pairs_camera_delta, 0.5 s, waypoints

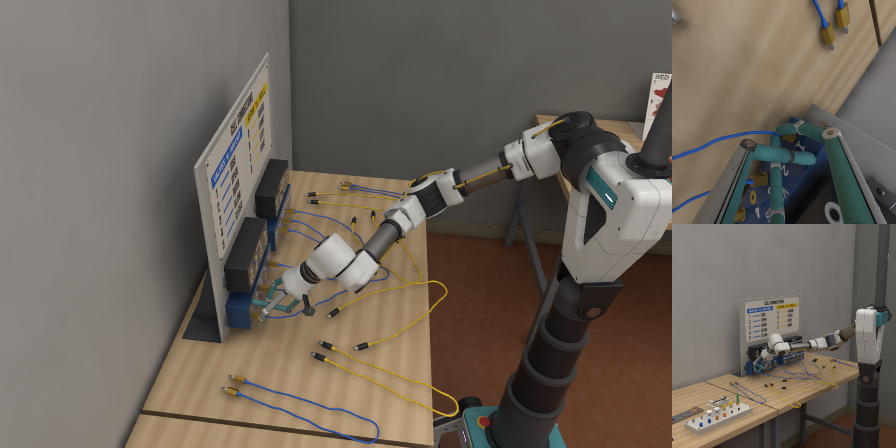R -189 232 1328, -62 56 54, -77 -56 -30, 31, tips 0 41 169, 6 -10 195, -9 -11 196. Base. Camera 1052, 3 -79 -61

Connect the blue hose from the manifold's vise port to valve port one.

position x=+15 y=+4 z=+2 rotation rx=-0.4 ry=+2.2 rz=-2.3 grip=+1 thumb thumb_x=+0 thumb_y=+0 thumb_z=+0 index index_x=-12 index_y=+21 index_z=+2 middle middle_x=+22 middle_y=+15 middle_z=-3 | base forward=+0 left=+0 turn_left=+0.0
